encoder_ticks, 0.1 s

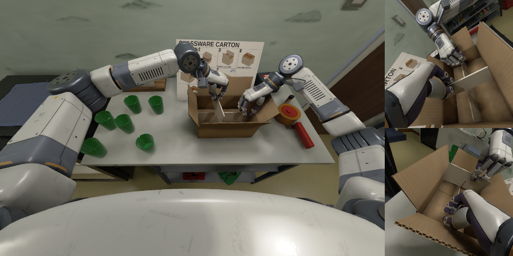R joints 52 49 -45 85 104 -96 -56, 495 -255 96, -24 0 -97, -2 100 0, 10, tips 15 34 124, 21 59 125, 4 59 125, -12 60 122, -28 62 109. L joints 80 18 -80 91 84 -54 -4, 531 -107 158, 2 -10 -99, -26 96 -10, 0, tips 15 -39 125, 25 -51 126, 7 -53 125, -10 -43 56, -22 -42 51. Torso joints 698. Base. Head 0 57. Camera 120 0 555, 54 0 -84, 0 -100 0
2641,2604,1538,3019,3231,960,1408,10,15,34,124,21,59,125,4,59,125,-12,60,122,-28,62,109,2964,2255,1134,3086,3005,1436,2006,0,15,-39,125,25,-51,126,7,-53,125,-10,-43,56,-22,-42,51,698,0,0,2048,2048,2700

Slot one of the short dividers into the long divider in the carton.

2641,2604,1538,3018,3231,960,1407,10,15,34,124,21,59,125,4,60,125,-12,60,122,-28,62,109,2961,2254,1137,3080,3015,1434,1989,0,18,-55,119,22,-43,123,6,-48,122,-10,-43,56,-21,-41,51,698,0,0,2048,2049,2700
